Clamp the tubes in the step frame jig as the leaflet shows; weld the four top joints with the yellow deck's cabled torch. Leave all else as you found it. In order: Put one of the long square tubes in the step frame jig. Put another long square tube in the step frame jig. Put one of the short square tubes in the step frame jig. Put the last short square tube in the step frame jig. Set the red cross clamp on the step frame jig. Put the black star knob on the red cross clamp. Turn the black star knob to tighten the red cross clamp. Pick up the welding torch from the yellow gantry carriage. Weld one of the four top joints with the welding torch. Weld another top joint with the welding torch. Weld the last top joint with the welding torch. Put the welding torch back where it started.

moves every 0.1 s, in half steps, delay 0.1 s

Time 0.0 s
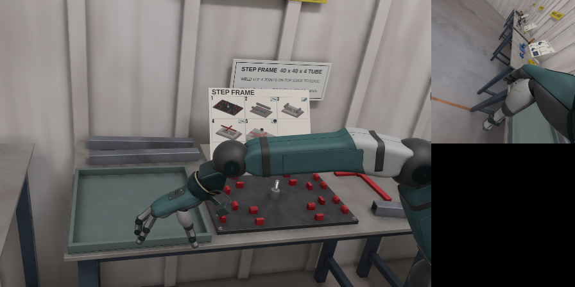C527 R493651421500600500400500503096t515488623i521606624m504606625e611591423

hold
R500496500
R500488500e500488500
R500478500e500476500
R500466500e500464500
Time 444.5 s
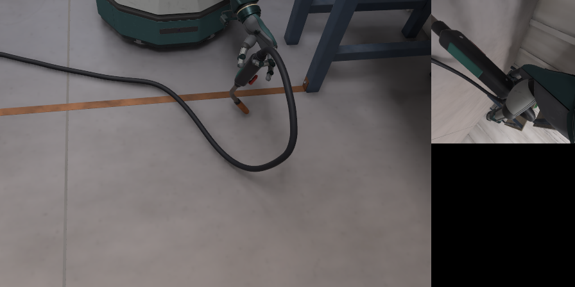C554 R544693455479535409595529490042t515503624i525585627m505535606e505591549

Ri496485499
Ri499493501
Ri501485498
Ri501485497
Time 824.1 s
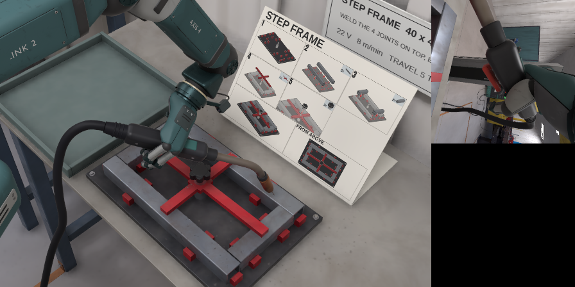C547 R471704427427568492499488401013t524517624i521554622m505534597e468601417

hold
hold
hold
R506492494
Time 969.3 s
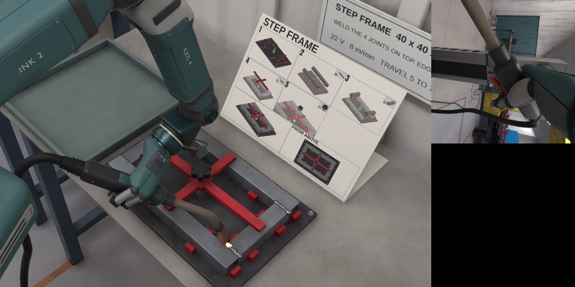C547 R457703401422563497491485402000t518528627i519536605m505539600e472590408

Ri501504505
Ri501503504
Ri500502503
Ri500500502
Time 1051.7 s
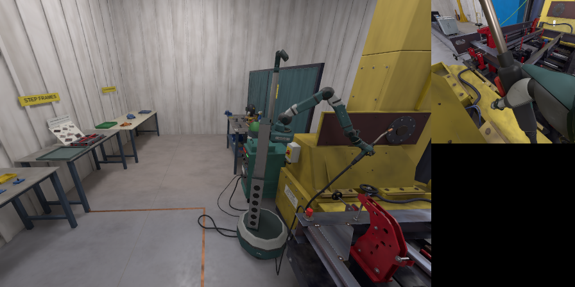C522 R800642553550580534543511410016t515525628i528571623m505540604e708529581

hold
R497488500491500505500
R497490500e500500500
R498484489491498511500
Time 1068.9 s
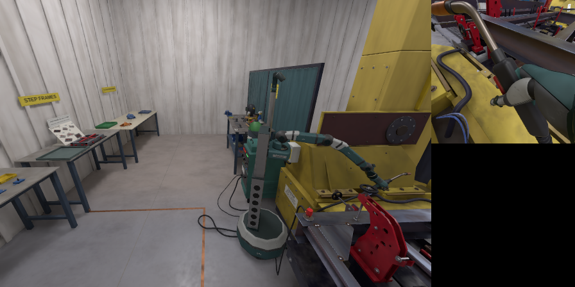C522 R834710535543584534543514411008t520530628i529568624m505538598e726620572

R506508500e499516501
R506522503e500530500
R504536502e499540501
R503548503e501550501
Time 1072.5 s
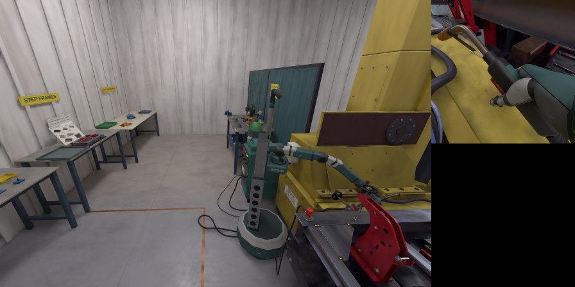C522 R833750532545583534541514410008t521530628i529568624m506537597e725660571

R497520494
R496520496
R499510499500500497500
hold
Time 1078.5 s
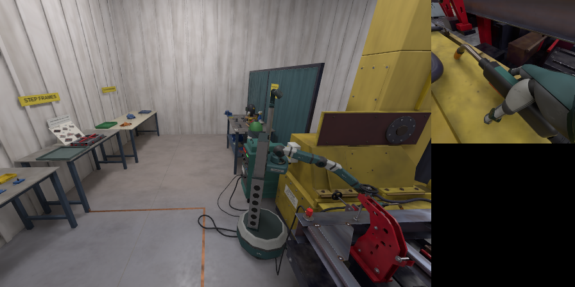C522 R833754528546582532539514409053t513500626i530597625m505539600e724668570

Rt498508501
Rt503504501
hold
hold
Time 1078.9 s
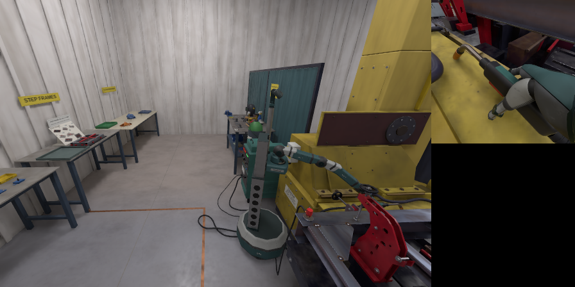C522 R833754528546582532539514409047t514506627i530597625m505540601e724668570

R501496507
R498496510
R497496514
R497496514500498500500
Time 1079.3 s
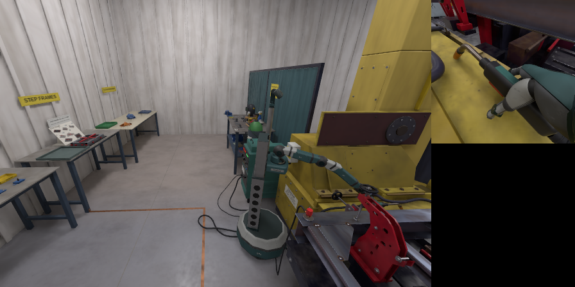C522 R833755529546582533539514409047t515506627i530597625m505540601e725666570

R495498515
R495498515500498500500
R494498517
R494498514500498500500
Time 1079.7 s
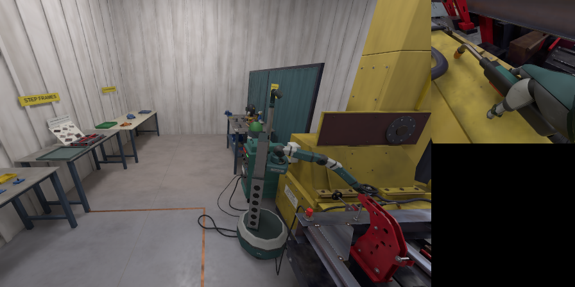C522 R832755532546582533540514409047t515506627i530597625m505540601e725662571

R497498511
hold
hold
hold
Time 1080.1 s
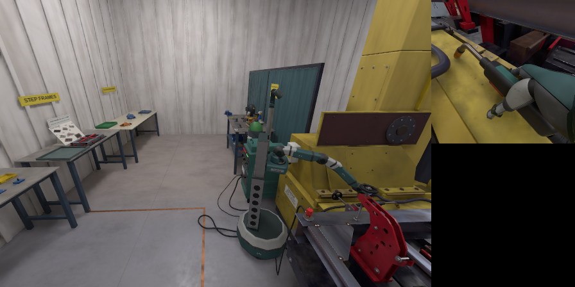C522 R831755533546582533540514410047t515506627i530597625m505540601e725661571

R500494492
R499494482500502500500
R498494477
R498496477501502501500
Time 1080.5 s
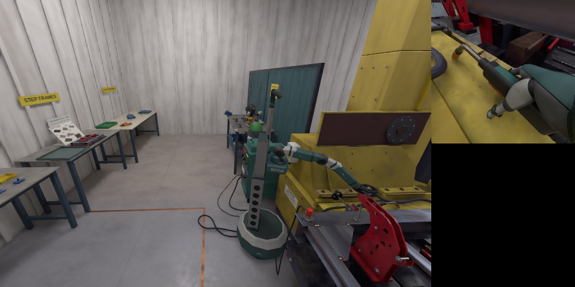C522 R831755529546582532539514409047t515506627i530597625m505540601e725663570

R498494477501502501500
R497494476501502499500
R498494474501502499500
R498494477500502500500
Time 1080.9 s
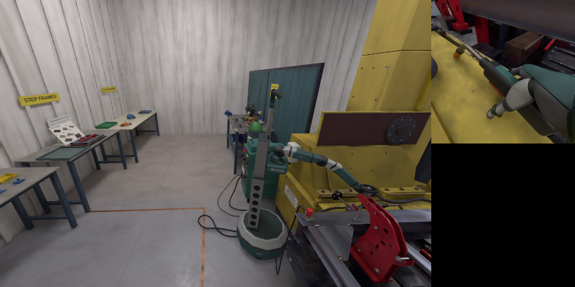C522 R830755524547583532537515408047t515506627i530597625m505540601e724666568

R499494487
hold
R501496501
hold
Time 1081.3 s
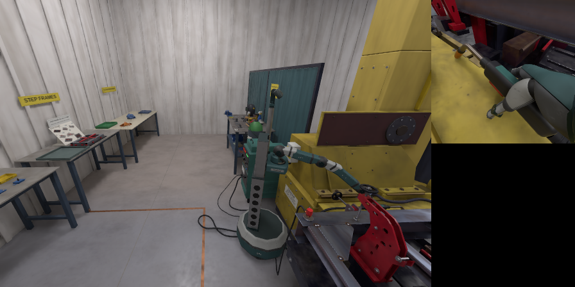C522 R830754522547583531536514408047t515506627i530597625m505540601e723667567

hold
Rt503497500m500505507
Rt505495499m499508508
Rt506494499m500510509
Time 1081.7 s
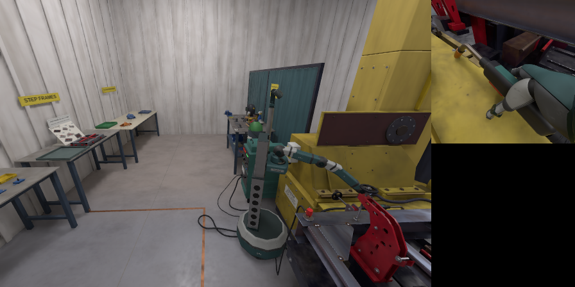C522 R830755522547583531536514408053t518503627i530597625m505545606e723667567

Rt505497499m500510508
Rt501502500m498505505
R503498503500500500500t498505501m499498503
R501498501t497504500m500493500
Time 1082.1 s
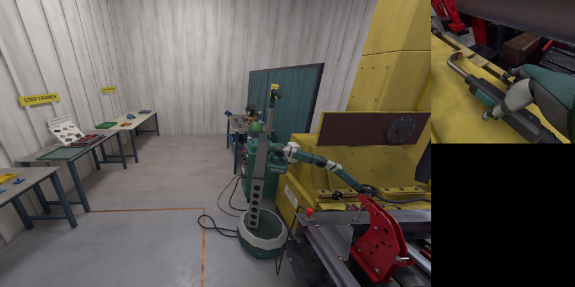C522 R831754523547582531536514408062t522498626i530597625m503553615e723667567

Rt497504500m501493500
R501502501501500501500t498504500m501492498
Rt498504501m501491496
Rt498504501m502492494
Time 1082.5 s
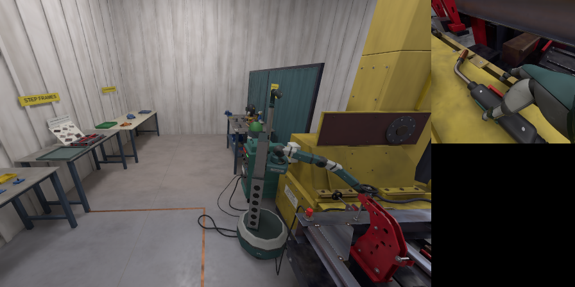C522 R830754522547583531536515408059t524497626i530597625m504546615e723667567

Rt497504501m502494493
Rm500497495
hold
R499500501
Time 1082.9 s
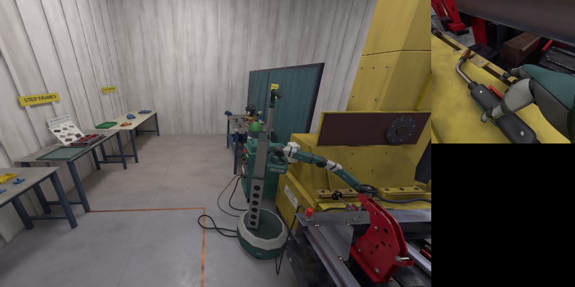C522 R831754523547583532536515408060t523496625i530597625m505545612e723667567

hold
hold
hold
hold
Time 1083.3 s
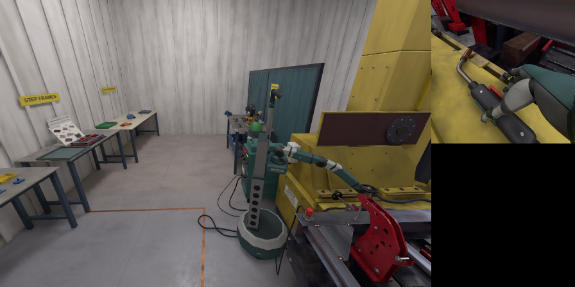C522 R831754523547583532536515408060t523496625i530597625m506545612e723667567

hold
hold
hold
hold
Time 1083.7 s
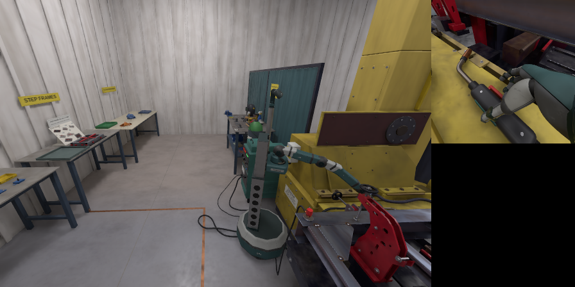C522 R830754523547583532536515408060t523496625i530597625m506545612e723667567

hold
hold
hold
hold
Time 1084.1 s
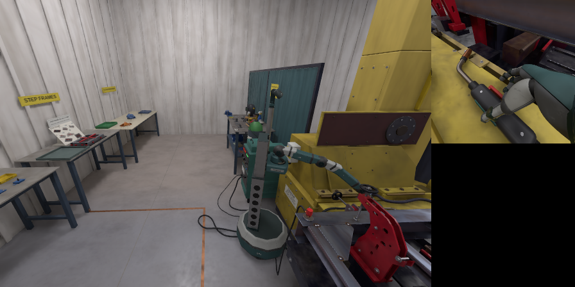C522 R830754523547583532536515408060t523496625i530597625m506545612e723667567

hold
hold
hold
hold
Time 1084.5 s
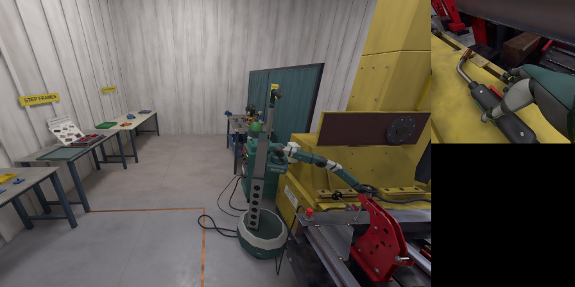C522 R830754523547583532536515408060t523496625i530597625m506545612e723667567

R500500508
R501500516500498500500
R502500523499496499500
R502502523499496499500
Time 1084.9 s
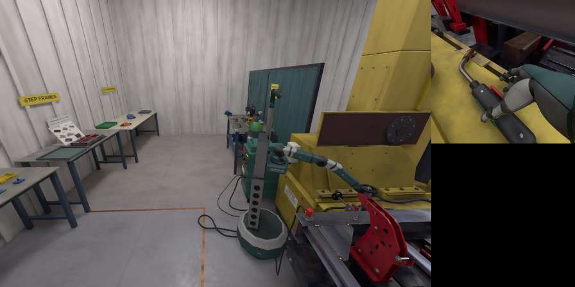C522 R830754525547582532537515408060t523496625i530597625m505545611e724665568

R502502523
R503502521500496500500
R505502523
R503502524500496500500
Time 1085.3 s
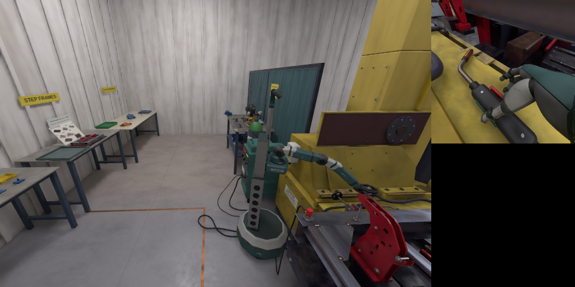C522 R831754530546582533539514409061t522495625i530597625m505545611e725662570

R503502521
R503502519500498500500
R502502511
hold
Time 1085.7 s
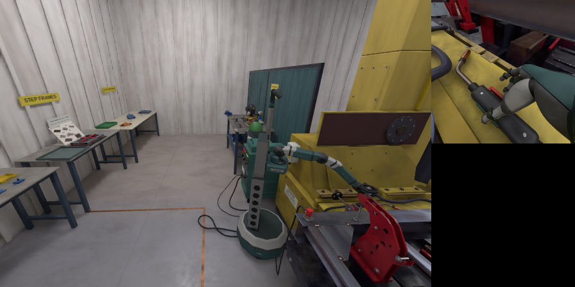C522 R831754534545582534541515410061t521495625i530597625m505545611e725660571

hold
Rt502510502m501505505
Rt503508501m501507506
Rt499497499m502508506
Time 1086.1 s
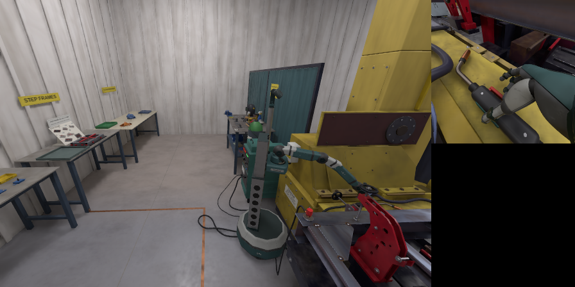C522 R831753534546582534541515410059t523498626i530597625m506547613e725660572

Rt497489496m504512507
R500506497500500500500t496489497i499501500m504512507
R500510500t497491497m504512506
Rt498497499m504513506
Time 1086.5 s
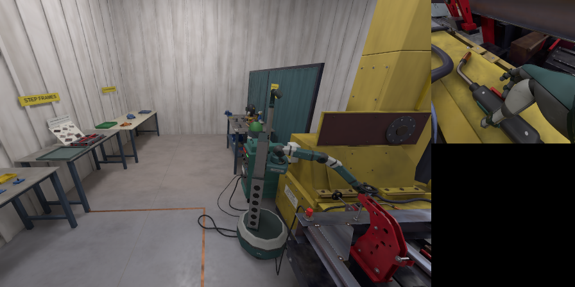C522 R831753534546582534541514410074t519487623i530598625m508553616e725660571

Rm503513506
Rt500501501m502513506
Rm501513506
Rm501514506
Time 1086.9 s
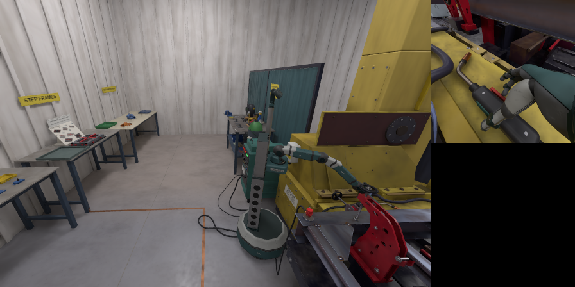C522 R831753534546582534541514410077t518486623i529598625m509558617e725659571

hold
Rm502513505
Rt499499499i497500500m500511503
Ri495501500m497503502
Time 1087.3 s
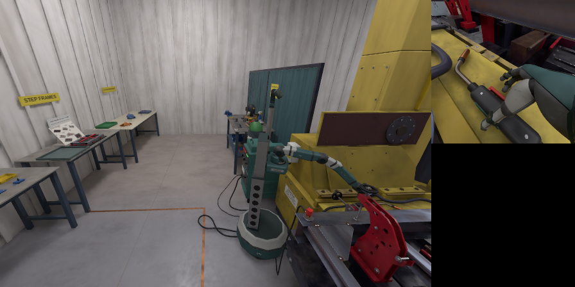C522 R831755534545582534541515410084t518487623i529598625m510573623e725661571

R500498500t499498499i494501500m496499501
Ri495500501m496496501
R500500497t500499500
R499500496t500499500m498499500
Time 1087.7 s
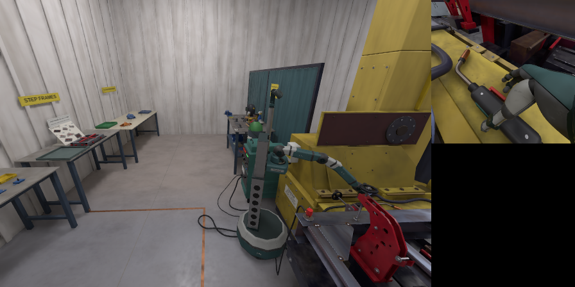C522 R831755534546582534541514410086t517485622i522599626m505572625e725661571

Ri499500500
hold
hold
R499480499
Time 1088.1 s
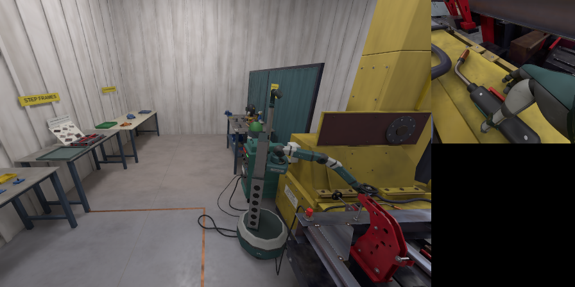C522 R831755533545582534541514410086t517484622i521599626m504572625e725661571

R497458500
R496442501
R491440505499498499500
R478440509496496498500
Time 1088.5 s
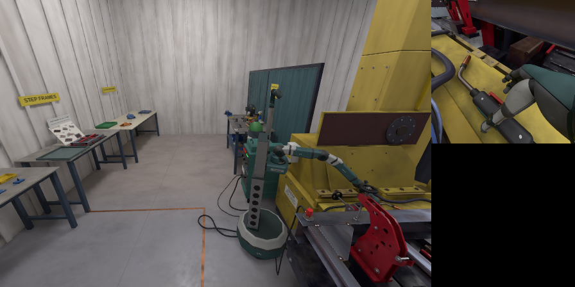C522 R830744534546582533541514410086t517484622i521599626m504572625e725650571

R461440517494496497500
R444440524492494497500
R428444531489492494500
R421448535489492494500
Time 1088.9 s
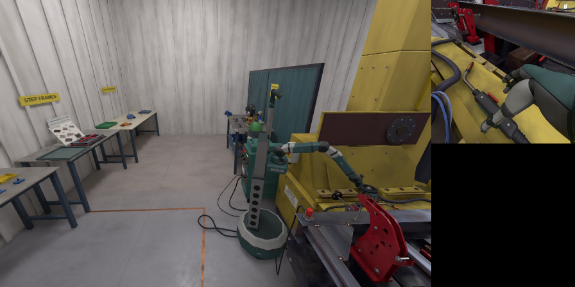C522 R817731538548583529545505411086t517484622i521599626m504572625e720629573

R419448536489492494500
R422448536487492495500
R425452533487492495500
R436460528490494495500
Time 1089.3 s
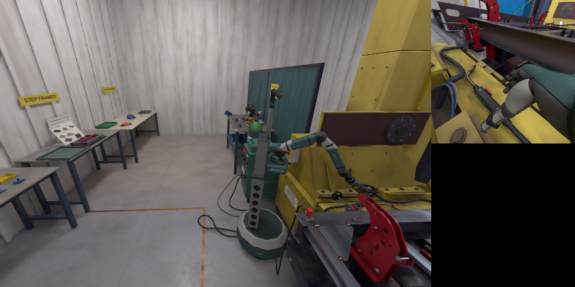C522 R802721544550583525549496413086t517484622i521599626m504572625e711611577

R452472522492496497500
R475486514
R493496507
hold
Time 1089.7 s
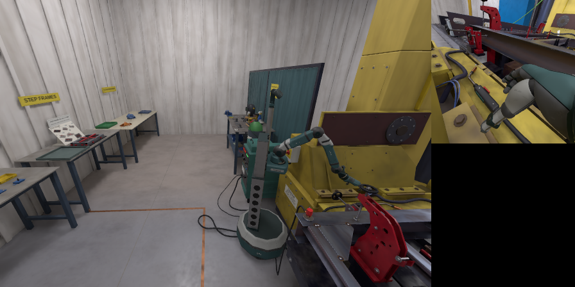C522 R796717547551583523551492414086t517484622i521599626m504572625e707605579

hold
Rt499501501m500506501
R500500500500500500500t499502501i500501500m500517501
Rt499503501i500504500m500524501
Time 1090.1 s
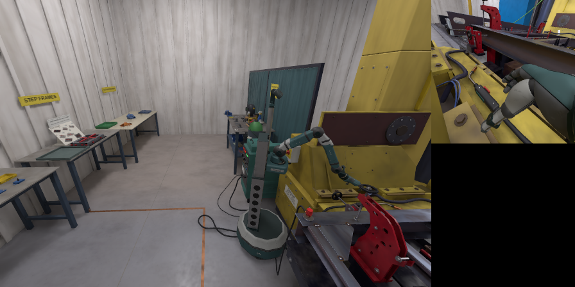C522 R796717547551583523551492414091t517485622i521600626m504583626e707605579

Rt499502501i500504499m500521501
Ri500505498m500518499
Ri500504499
Ri500502500m500506499
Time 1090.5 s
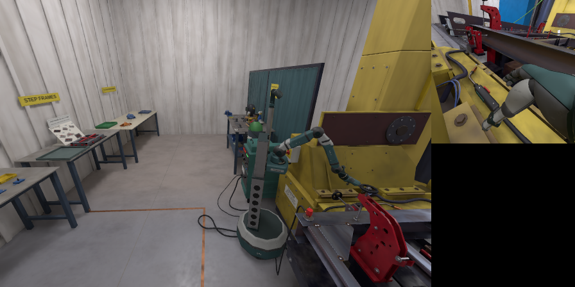C522 R796717547551583523551492414096t516487623i521605624m504604626e707605579

Rt499500500
hold
hold
Ri500501500
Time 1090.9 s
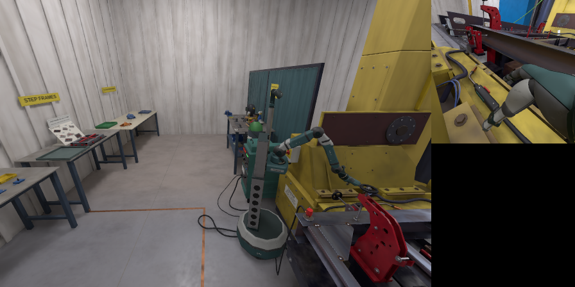C522 R796717547551583523551492414096t515487623i521605624m504606626e707605579

hold
hold
hold
hold
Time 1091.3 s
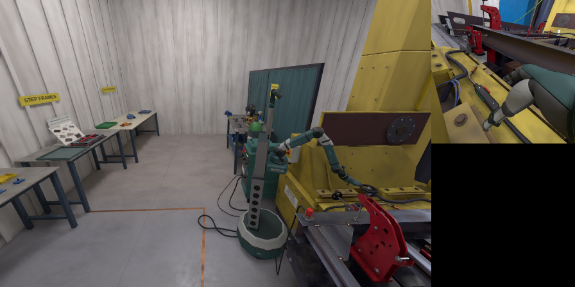C522 R796717547551583523551492414096t515487623i521605625m504606626e707605579

hold
hold
hold
hold
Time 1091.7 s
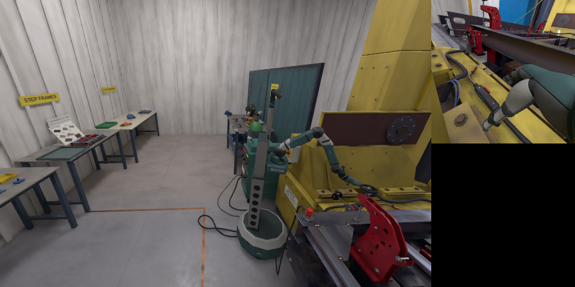C522 R796717547551583523551492414096t515487623i521605625m504606626e707605579

hold
hold
hold
hold
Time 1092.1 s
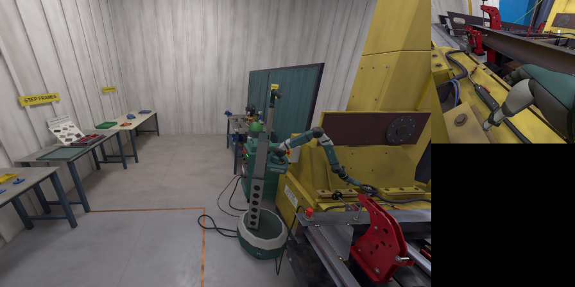C522 R796717547551583523551492414096t515487623i521605625m504606626e707605579

done
